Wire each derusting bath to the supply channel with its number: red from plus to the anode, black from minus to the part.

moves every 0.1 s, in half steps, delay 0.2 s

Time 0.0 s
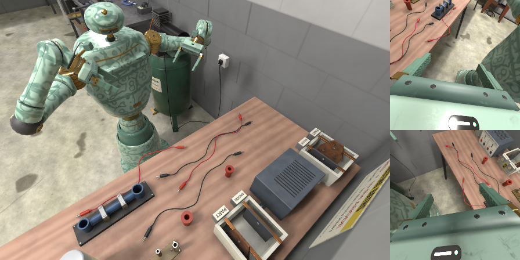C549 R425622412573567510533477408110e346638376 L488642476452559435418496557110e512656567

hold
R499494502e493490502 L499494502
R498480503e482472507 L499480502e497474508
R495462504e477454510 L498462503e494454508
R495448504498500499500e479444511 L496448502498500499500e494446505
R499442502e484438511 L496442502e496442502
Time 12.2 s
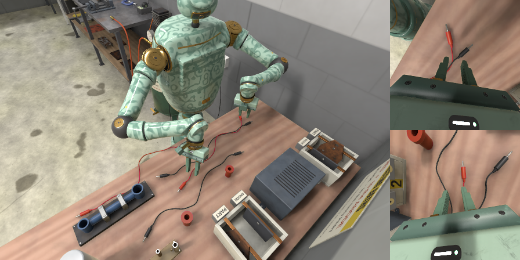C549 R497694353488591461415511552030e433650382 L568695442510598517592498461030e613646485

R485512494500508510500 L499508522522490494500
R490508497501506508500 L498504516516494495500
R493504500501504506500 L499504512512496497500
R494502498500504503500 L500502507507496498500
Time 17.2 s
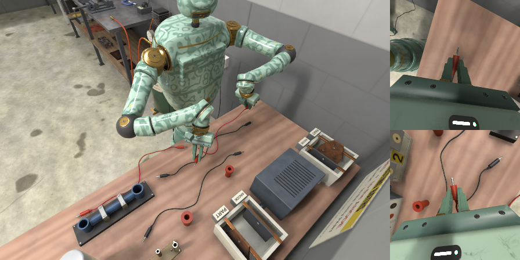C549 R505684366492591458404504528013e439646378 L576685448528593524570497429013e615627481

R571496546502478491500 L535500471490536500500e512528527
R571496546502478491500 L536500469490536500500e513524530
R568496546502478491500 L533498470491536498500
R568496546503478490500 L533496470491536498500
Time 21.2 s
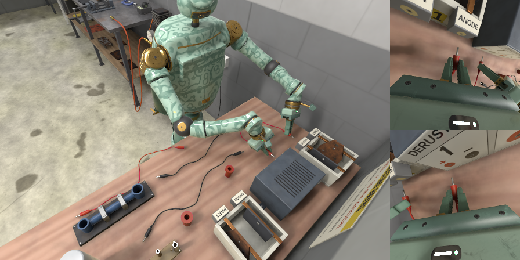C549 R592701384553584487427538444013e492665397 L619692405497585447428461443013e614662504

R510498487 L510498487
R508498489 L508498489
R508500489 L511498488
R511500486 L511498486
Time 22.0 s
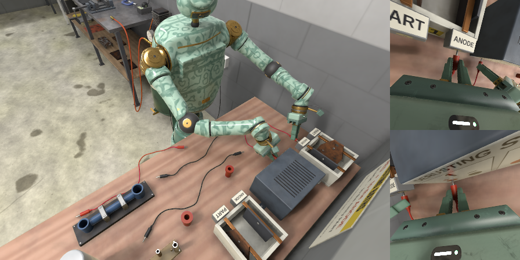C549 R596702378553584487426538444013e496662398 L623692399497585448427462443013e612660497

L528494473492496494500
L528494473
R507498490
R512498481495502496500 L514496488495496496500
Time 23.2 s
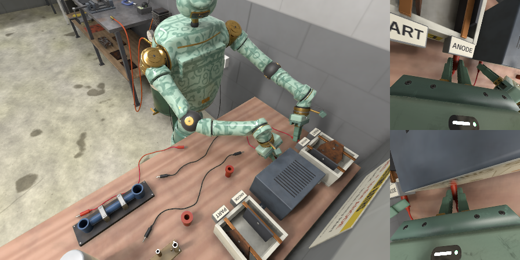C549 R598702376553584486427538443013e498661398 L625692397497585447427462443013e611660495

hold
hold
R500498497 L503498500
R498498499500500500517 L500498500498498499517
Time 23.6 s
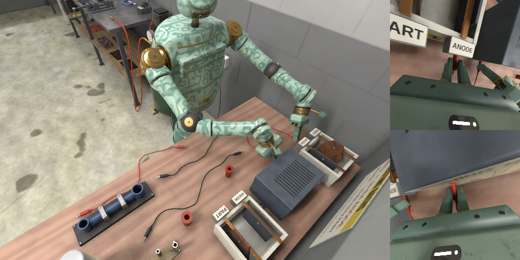C549 R598702376554583487427538444013e498661398 L625692397496585447427461443013e612660495

hold
R500498500 L500500500
R500498500 L500498503
R497494500 L502496504
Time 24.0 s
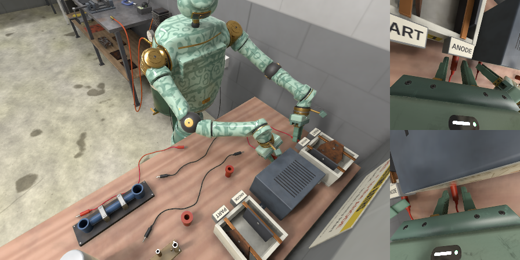C549 R598701375554583487427538444030e498661398 L625692397497584447428461443030e612660495

R486480505 L502484511
R475462506500502500500 L497470520
R462446507499510502500 L490458533501496498500
R453436509501520506500 L483458539504490498500
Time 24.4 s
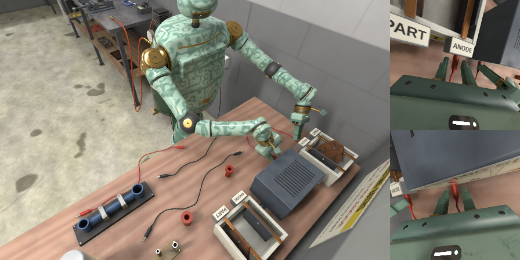C549 R596699376554583487427538444030e497661397 L625690398497584446428461443030e612660496

R439444504502528507500e472502484 L476472535506480499500
R425460496501532508500 L473490525508474499500
R420480490503534510500 L471500521508470499500
R418490486503536510500 L467500520508470499500
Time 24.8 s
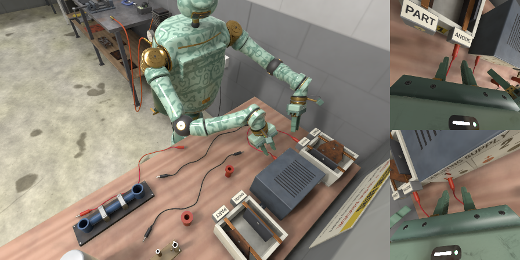C549 R585687377548585479418536456030e490661393 L621683406504586449434464434030e616658502

R415496486503538510500 L463500525510470497500
R408498485504538511500 L459500527510468497500
R404500485504538511500 L457500527508468499500
R405500483503536510500 L457500527510470500500
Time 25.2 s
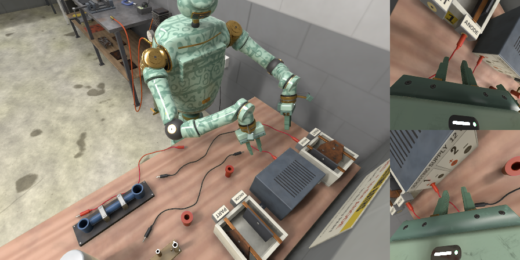C549 R567685374536588469407531480030e481663389 L614683410516589457450470419030e616657502

R405500483502536511500 L458502529510468500500
R405500486503538512500 L457502530508468499500
R405498486504538511500 L455502529510468497500
R404498485503536510500 L455502529511470498500
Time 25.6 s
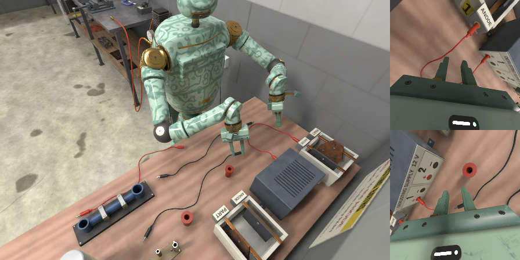C549 R547685371521591463403525507030e470662385 L605684416526591468470476408030e615656499

R401498485503536510500 L455506529510470500500
R402500486504538511500e438446473 L458508529508468499500
R406500489504538511500e440442477 L461510528508468499500
R406500489504538511500 L461512528510468500500
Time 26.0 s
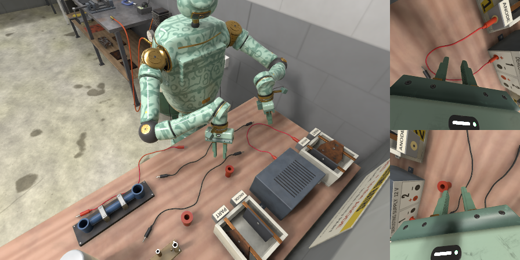C549 R524684368503592462408518536030e454653379 L595685423534592483495483402030e615649491

R404502487504538511500 L459514527510468500500
R407506487503536510500 L461516525511470498500
R407512490503536510500 L462520527511470498500e485472464
R409518491504538511500 L463524525508468499500e483482467
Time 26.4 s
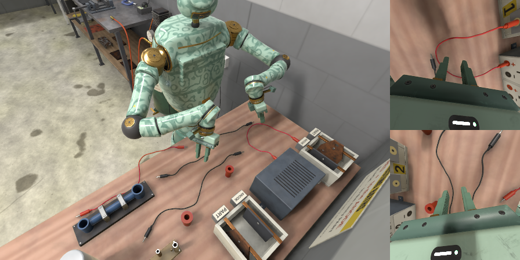C549 R504685365487593465420511559030e440644377 L586688429538593498517490402030e614641484

R413526492504538511500 L465526526508468499500e482488471
R417530490503536510500 L467526523508470499500e480486470
R423532492501534508500 L471526521508474499500e483494477
R432534494501532508500 L475522516506478499500
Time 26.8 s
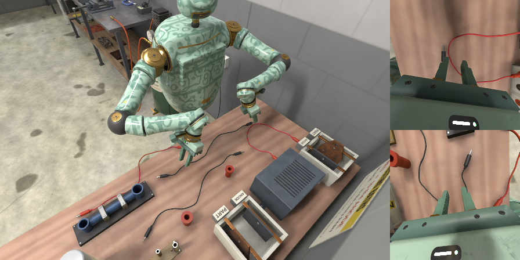C549 R488689363474592472437505577030e431641378 L580693434538592511537496407030e611638478

R446528494502524507500 L483516512504484501500
R461522498501516506500 L488512509503490500500
R476514499500512503500 L492508507503492500500
R483508499500508503500 L495506504
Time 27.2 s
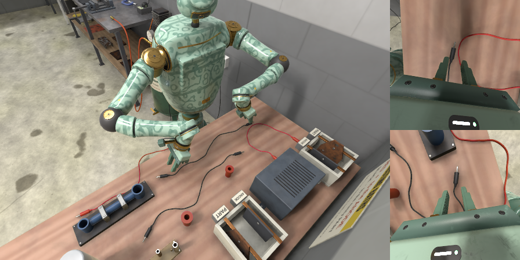C549 R474696362463591480455501589030e423640382 L575698437536591521551499414030e607638474

R490504500 L496504502500496500500
R494504501500502500500
R497502500500502500500 L499500502
hold
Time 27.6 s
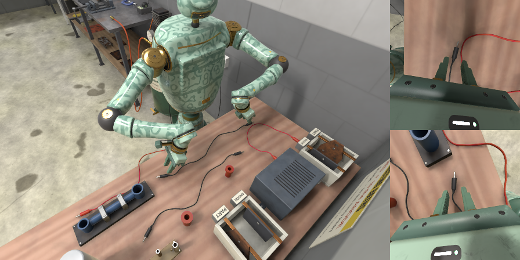C549 R471698362461590482458501591030e421640383 L574699437536591522554500416030e606638473

hold
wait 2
R494514495501504498506 L506514509502506501500
R487528490501506498500 L512528517502510501500
R484536491 L514534518500508500500
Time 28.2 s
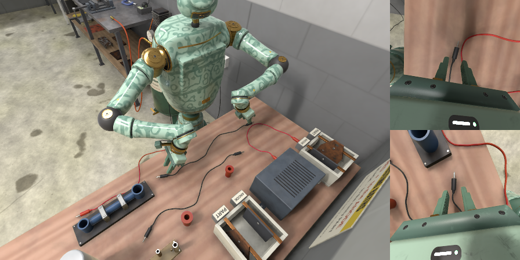C549 R471698362461590482459501591030e421640383 L574699437536591522553500415030e607639474

R486534492500502500500 L514534515500504500500
R485532494 L512532511
R486526495 L511528508
R490520497 L508522506
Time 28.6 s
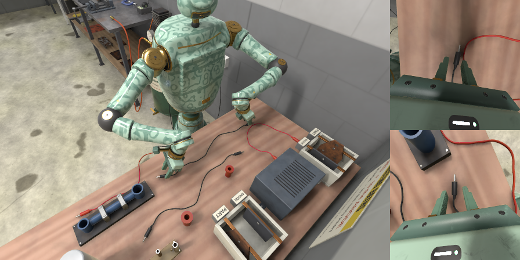C549 R468706359461591484462500592036e420643384 L577707441537591521549501413030e608645479

R496512499 L506514505e499520512
R497506500 L503508502
hold
hold
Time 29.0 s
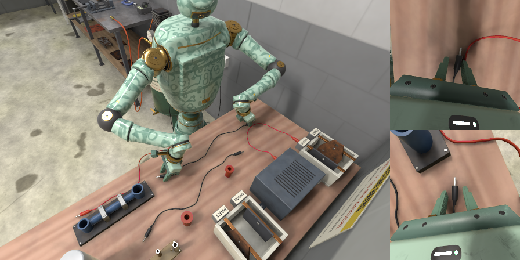C549 R466709359461591484462500592036e419644385 L578710442537591521549501413030e609648480

R497506500502500501464 L503508502500500500470
hold
hold
hold
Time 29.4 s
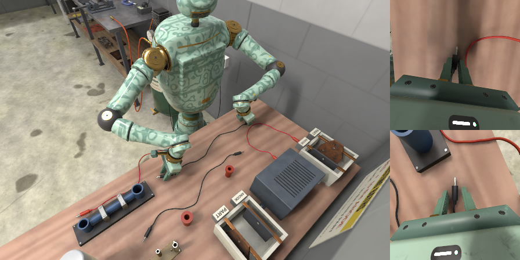C549 R466709358461591483462501592013e419644385 L578710442536591521548501413013e609649481

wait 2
R499494502 L503496502
R499474502 L504478501
R509448504500494500500 L504454501500504500500
R523432510500486500500 L506434502500512500500
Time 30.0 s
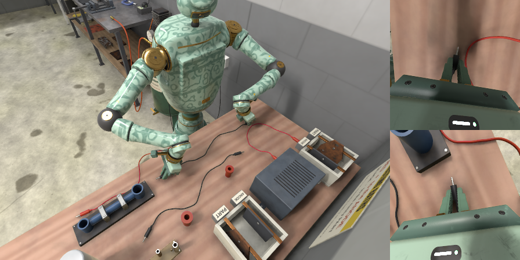C549 R466709358461591484462500592013e419643385 L579709442536591521548501412012e609647481

R534428515500478500500 L512428501501518498500
R544428515500472500500 L516428499501522498500e518450503
R539438515499474502500 L514440501500522500500
R533452513499478502500 L512454501500516500500
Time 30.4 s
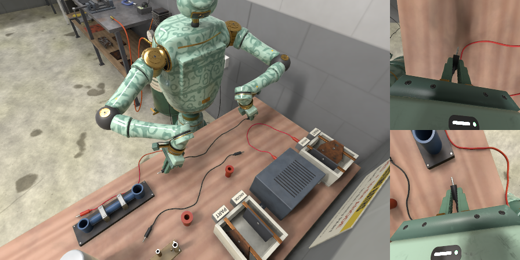C549 R470696360463591480453500588013e420639383 L580697442538591517541500409012e612638480

R523468510500484500500 L507468500501512498500e506466502
R514480505500490500500 L503478500501508498500e504472501
R508486503 L503486500500504500500e501478498
R505490504500496500500 L502492501500504500500e503488502
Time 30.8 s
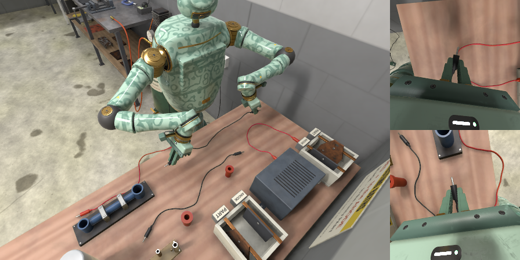C549 R478685363467591473438501579013e424635380 L583686442540591512528500404012e615629482

R505494504 L502494501
hold
hold
hold
